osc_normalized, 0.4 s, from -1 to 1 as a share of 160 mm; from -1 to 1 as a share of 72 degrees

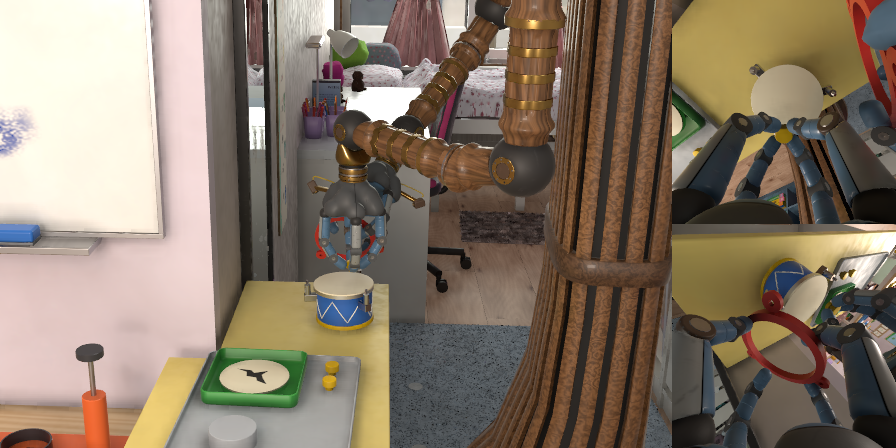R 412 -156 163, 43 60 -67, 51 45 73, 117, tips 0 -72 179, 45 0 175, -5 65 178, -41 0 174. L 385 -18 144, 0 0 -100, 21 -98 0, 20, tips 0 20 177, 20 0 178, 0 -20 177, -19 0 177. Camera 209 1738 829, 11 -94 -32, -99 -12 0

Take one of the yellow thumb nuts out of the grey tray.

[0.031, 0.047, -0.134, 0.034, -0.136, 0.076, -0.04, 0.000, 0.000, 0.000, 0.000, 0.000, 0.000, -0.017, 0.000, 0.000, 0.000, 0.000, 0.000, 0.000, -0.001, 0.000, 0.000, 0.000, 0.000, 0.95, 0.000, 0.000, 0.000, 0.000, 0.000, 0.000, 0.000, 0.000, 0.000, 0.000, 0.000, 0.000]
